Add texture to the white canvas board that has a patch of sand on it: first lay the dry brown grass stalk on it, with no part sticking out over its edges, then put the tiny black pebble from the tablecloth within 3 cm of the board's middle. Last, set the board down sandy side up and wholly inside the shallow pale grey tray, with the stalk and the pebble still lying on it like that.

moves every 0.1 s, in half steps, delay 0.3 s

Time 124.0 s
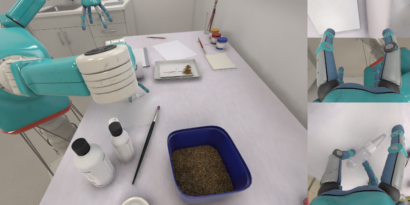C543 R463608374503599491534490406026t500481623i587500616m500520623r412500615e473538310 L426549446500600500570500428126t500573623i573500623m500427623r427500623e363509478

R538468462
R553480447500502500500
R561492438
R564498436500502500500
R564498436500504500500
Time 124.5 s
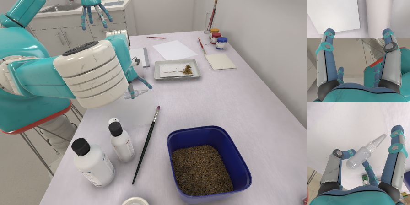C543 R470600367503599490533490406026t500481623i587500616m500520623r414500616e468534301 L426549446500600500569500428126t500573623i573500623m500427623r427500623e363509478

R564498436
R564498436500502498500
R565498438500502498500
R564498436500504500500
R565502438500504500500
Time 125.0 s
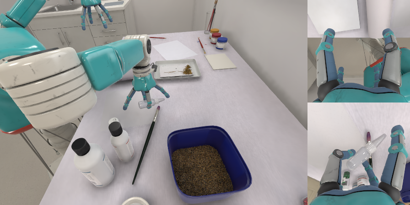C543 R488600349503599490531490405026t500481623i587500616m500520623r414500616e458531290 L426549446500600500570500428126t500573623i573500623m500427623r427500623e363509478

R561508440
R542524458
R521540477
R508538492
R502528498
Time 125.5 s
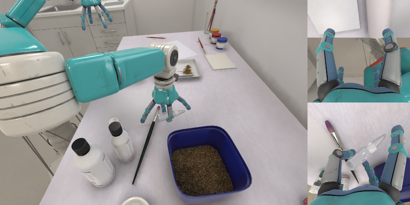C543 R504602334503599490529490405026t500481623i587500616m500520623r414500616e456530288 L426549446500600500570500428126t500573623i573500623m500427623r427500623e363509478

R498514500
hold
hold
Rt500503499m500496499
Rt500501500m500499500
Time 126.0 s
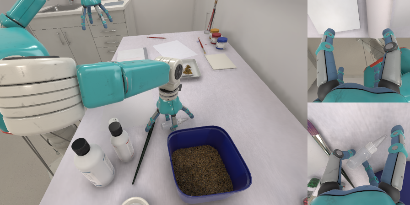C543 R505609333503599490529489405026t500481623i587500616m500520623r414500616e457531289 L426549446500600500570500428126t500573623i573500623m500427623r427500623e363509478

Rt500499500m500501500
R500498500500502500500t500498500m500502500
Rt500496500m500503500
Rt500495500m500504500
Rt500489500i505500497m500510500r495500497
Ri507500495r493500495
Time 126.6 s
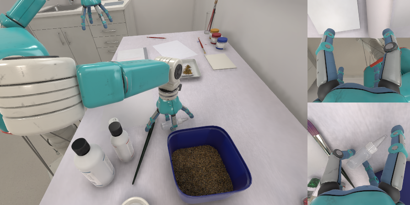C543 R505609333503599490529489405028t500480623i587500616m500521624r414500616e457531289 L426549446500600500570500428126t500573623i573500623m500427623r427500623e363509478

Ri507500494r492500494
Ri504500496
Ri502500498
Ri502500498r497500497
Ri502500498
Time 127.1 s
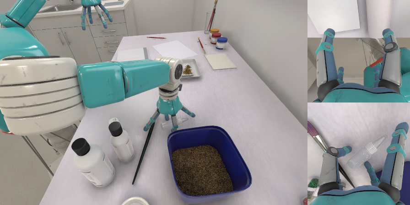C543 R505609333503599490528489405049t500468623i592500612m500531624r407500612e458532289 L426549446500600500569500428126t500573623i573500623m500427623r427500623e363509478

hold
R498496498r497500497
Ri504500497r498500498
hold
R500496500
R500486500i503500497
R500474500i503500497r498500498
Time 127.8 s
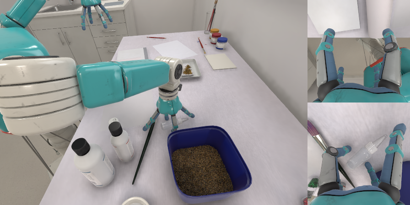C543 R505609333503599490528489405050t500468623i591500613m500532624r406500611e457531289 L426549446500600500569500428126t500573623i573500623m500427623r427500623e363509478

R498462500i503500497
R496452504t500497500i502500498m500504500
R489438517t500488500m500512500r498500498
R480426529502500500500t500486500m500514500r496500496
R466424542504502502500i502500498
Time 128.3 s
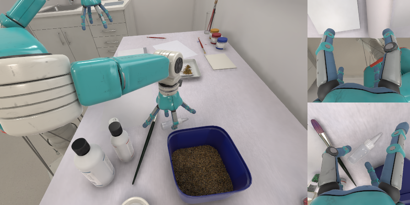C543 R505603333503599490528489405051t500468623i593500612m500532624r408500612e457531288 L426549446500600500570500428126t500573623i573500623m500427623r427500623e363509478

R455428553506502502500i502500498
R451430559506502502500i502500498
R449430561506504502500
R449432561506504502500
R449432559506504502500i504500497
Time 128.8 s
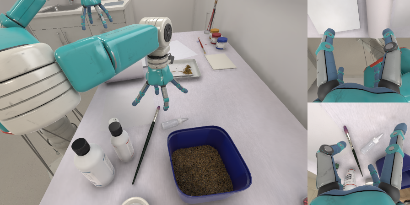C543 R495583346502600494527493404078t500454623i590500614m500546624r408500612e456528288 L426549446500600500570500428126t500573623i573500623m500427623r427500623e363509478

R455440551506502502500
R464452542504502502500
R474464532504502502500i503500497e513494519
R483474521i503500497
R488486509i503500497
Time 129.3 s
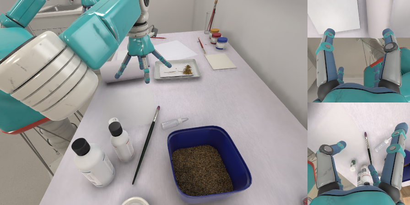C543 R483567361501600499524499403079t500454623i593500612m500546624r408500612e461529294 L426549446500600500570500428126t500573623i573500623m500427623r427500623e363509478

R496496500i502500498
hold
hold
Ri502500498
Ri502500498
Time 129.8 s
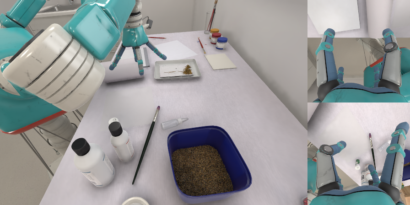C543 R481564364500600500524500403079t500454623i592500613m500546624r408500612e462528296 L426549446500600500569500428126t500573623i573500623m500427623r427500623e363509478

Ri502500498
hold
hold
Ri504500497
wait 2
Ri503500497
Ri503500497
Ri503500497
Ri502500498
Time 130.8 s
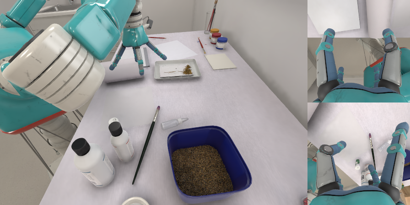C543 R481564364500600500523500403079t500454623i593500611m500546624r408500612e462528296 L426549446500600500570500428126t500573623i573500623m500427623r427500623e363509478

hold
hold
Ri504500496
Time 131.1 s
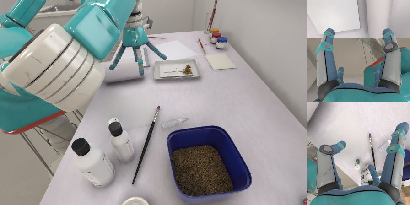C543 R481564364500600500523500403079t500454623i593500612m500546624r408500612e462528296 L426549446500600500570500428126t500573623i573500623m500427623r427500623e363509478

done
